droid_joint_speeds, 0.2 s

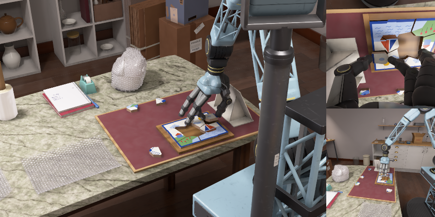R joints 18 23 -2 122 9 35 -104, 569 -162 821, 3 7 -100, 25 97 8, 42, tips 0 -35 176, 30 106 170, 0 31 178, -30 105 171. Torso joints 371. Base. Camera -690 913 1878, 70 -48 -53, -57 -82 -2

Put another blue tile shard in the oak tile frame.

[0.06, 0.09, 0.04, -0.10, 0.05, 0.19, -0.06, 0.82, 0.000, 0.000, 0.000, 0.000, 0.000, 0.000, 0.000, 0.000, 0.000, 0.000, 0.000, 0.000, 0.000, 0.000, 0.000, 0.00]
